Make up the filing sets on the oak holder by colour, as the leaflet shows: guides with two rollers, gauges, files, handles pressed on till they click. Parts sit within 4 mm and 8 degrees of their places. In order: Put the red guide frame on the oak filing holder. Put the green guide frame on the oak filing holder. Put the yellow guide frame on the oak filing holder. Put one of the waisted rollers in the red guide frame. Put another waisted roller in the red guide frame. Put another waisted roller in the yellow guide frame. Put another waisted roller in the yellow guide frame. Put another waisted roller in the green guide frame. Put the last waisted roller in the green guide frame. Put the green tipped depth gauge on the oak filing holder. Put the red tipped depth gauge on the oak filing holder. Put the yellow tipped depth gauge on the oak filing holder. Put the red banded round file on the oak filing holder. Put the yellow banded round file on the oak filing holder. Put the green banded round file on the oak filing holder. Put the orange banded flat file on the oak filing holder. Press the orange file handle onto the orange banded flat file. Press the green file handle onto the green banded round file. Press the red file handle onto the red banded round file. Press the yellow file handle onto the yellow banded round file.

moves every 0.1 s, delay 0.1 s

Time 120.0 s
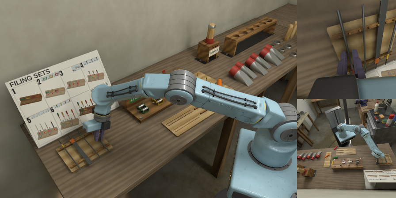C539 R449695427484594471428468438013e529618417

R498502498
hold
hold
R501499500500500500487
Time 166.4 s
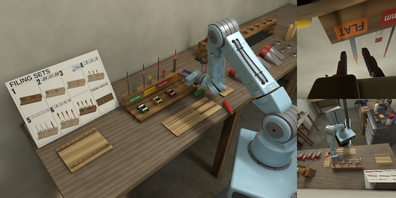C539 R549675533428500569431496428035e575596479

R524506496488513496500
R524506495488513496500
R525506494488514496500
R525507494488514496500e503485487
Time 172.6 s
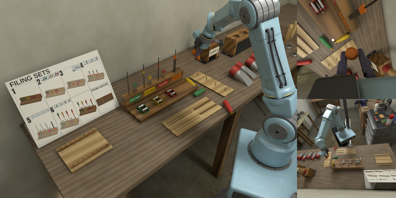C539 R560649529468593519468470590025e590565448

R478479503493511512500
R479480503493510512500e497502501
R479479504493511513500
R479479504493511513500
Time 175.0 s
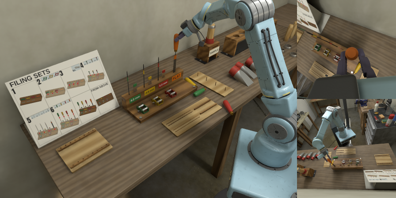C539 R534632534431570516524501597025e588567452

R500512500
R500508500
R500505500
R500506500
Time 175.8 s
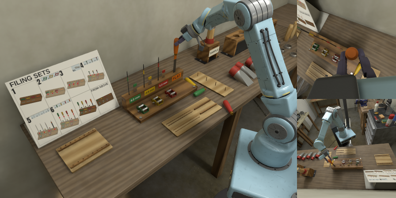C539 R535637534430570517524500597025e587568453

R499504500
R499502501
R499499501
R499496500
R500494499
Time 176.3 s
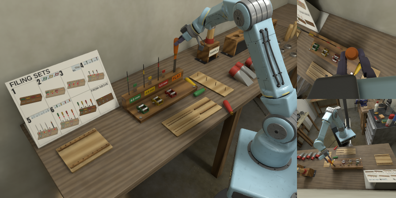C539 R534637534431570517524500597025e587568453

R500495499
R500498500
hold
hold
hold
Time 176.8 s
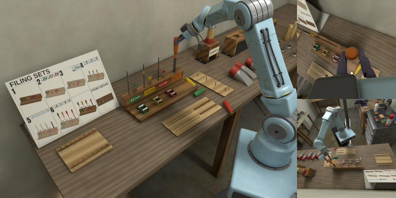C539 R534635534431570517524500597025e588568452

R500501500
R500502500
R500503500501500500500e496501499
R500503500
R500503499
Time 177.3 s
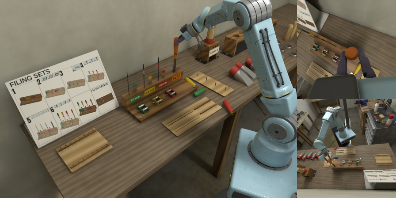C539 R534636534431570517523500597025e587568452

hold
hold
hold
R500500500500500500513
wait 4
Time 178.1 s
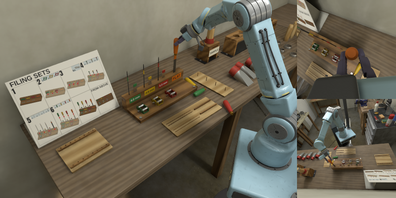C539 R534637534431570517524500597025e587568452

hold
hold
hold
hold
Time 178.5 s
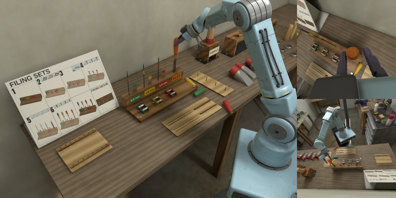C539 R534637534431570517524500597038e587568452

R499500498
R499499495
R500498495
R503497498
R506495499
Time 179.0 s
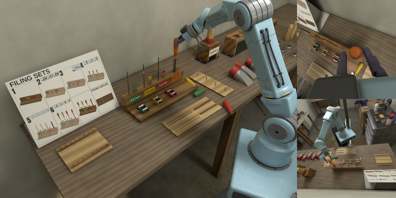C539 R534636532431570517524500597038e587567451

R508492498
R509491497
R508492498
R505495499
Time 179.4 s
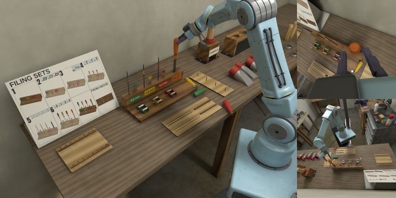C539 R537633531431570517524499597038e589566450

hold
hold
R504496499
R509492497500499500496
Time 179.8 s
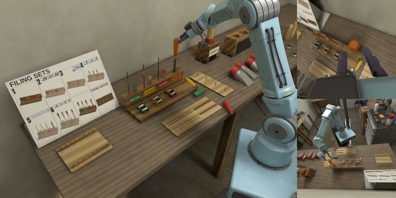C539 R539632531431570517524500597038e590565449

R514492495501498497500
R516498493501496494500
R513509491502493491500
R511518490503492488500
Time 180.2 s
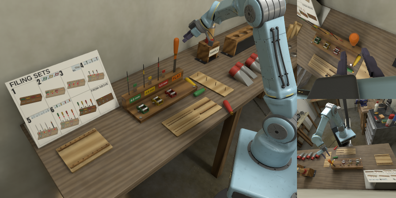C539 R545630528434574515519497598034e593563447

R509523489504491486500
R509525489504490485500
R509525490503490485500
R509525490503490486500
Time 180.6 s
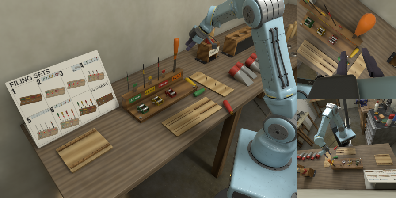C539 R549640524449585511503489599034e592563446

R509524489504490486500
R509524489504490486500
R508525490504490485500
R509525490504491485500e483506495
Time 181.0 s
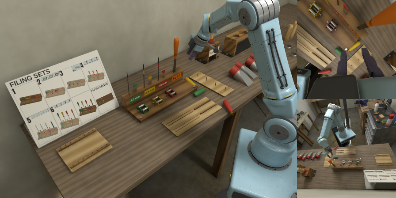C539 R553651519467594510485484598034e588564445

R509524490504491486500
R509524489503490485500
R509524491503490485500
R508523490504490486500
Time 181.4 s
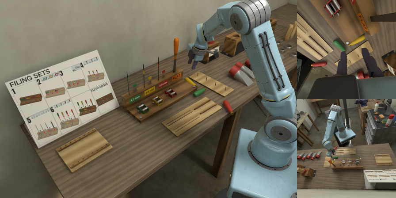C539 R557662515486598512468484593034e581567443

R509523490504490486500
R510523490504491485500
R509524491504491485500
R509524491504490486500
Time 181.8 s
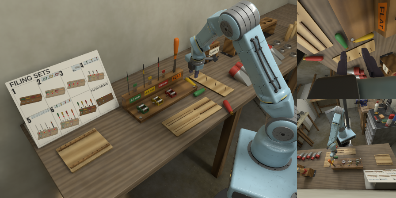C539 R561672511506598518452487587034e573570440

R509524490503490486500
R509523491504490485500
R509522492504491486500e468521487
R509522493503492487500
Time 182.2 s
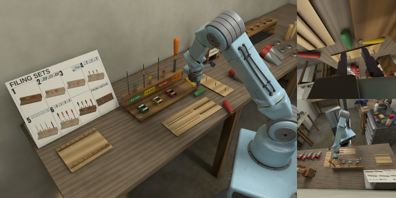C539 R565683507523594525437495577034e563576437

R507520497502494491500
R506516500501497496500
R504509501
hold
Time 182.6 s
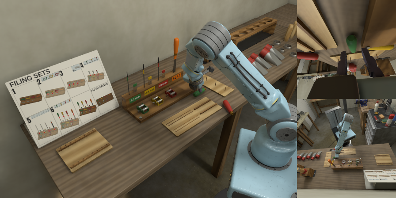C539 R568690506531590530431500573034e553584435

R500501500
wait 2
R500501501
R501503501
R502507502
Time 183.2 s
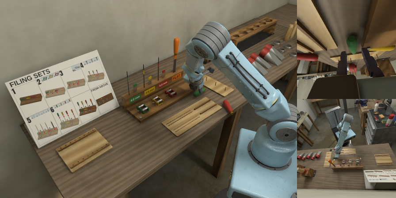C539 R568691506531590530431500573034e553585436

R504509503
R505507501
R505503497
R504501495
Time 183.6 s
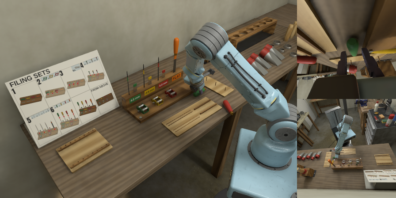C539 R569694507531590530431500573034e552586438

R504500495
R505500495
R505500495
R503498497
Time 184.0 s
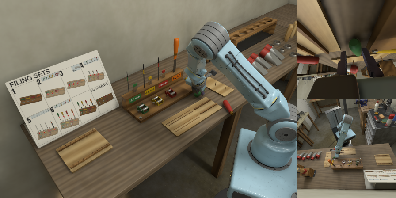C539 R571694505531590530431500573035e553585438

R501497499
R499496501
R497496503
R496497504
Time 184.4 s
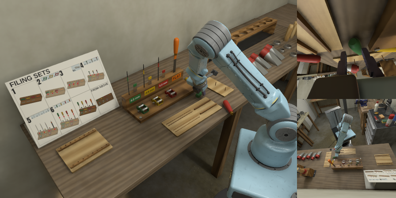C539 R572693504531590530431500573034e554584437

R496498505
hold
hold
R500500500
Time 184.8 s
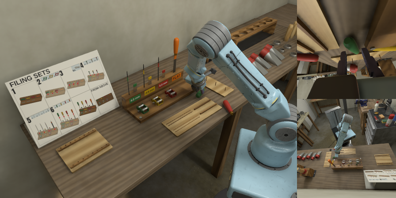C539 R571692506531590530431500573034e554584437

hold
R500500500500499500500
R500500500500497500500
R500501499500495500500
R500503498500491500500
R501505498501487500500
